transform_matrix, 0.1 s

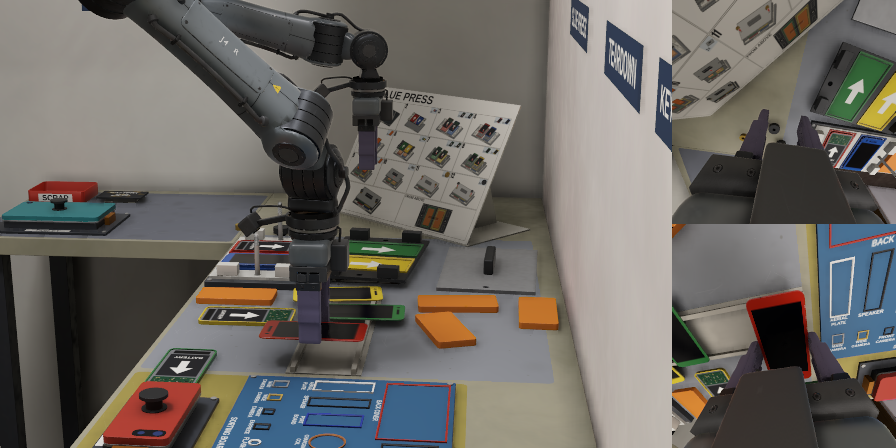R 181 -388 56, 0 0 -100, -1 -100 0, 66. L 193 283 143, 0 0 -100, -1 -100 0, 43. Base. Camera 380 -1779 556, -12 96 -25, 99 12 -1
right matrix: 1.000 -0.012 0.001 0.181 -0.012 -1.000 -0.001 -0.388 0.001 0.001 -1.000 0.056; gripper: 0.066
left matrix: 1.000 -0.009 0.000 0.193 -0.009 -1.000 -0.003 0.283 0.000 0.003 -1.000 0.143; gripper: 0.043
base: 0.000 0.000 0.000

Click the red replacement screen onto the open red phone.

right matrix: 0.993 0.116 0.000 0.171 0.116 -0.993 -0.001 -0.352 0.000 0.001 -1.000 0.079; gripper: 0.056
left matrix: 1.000 -0.009 0.000 0.193 -0.009 -1.000 -0.001 0.284 0.000 0.001 -1.000 0.143
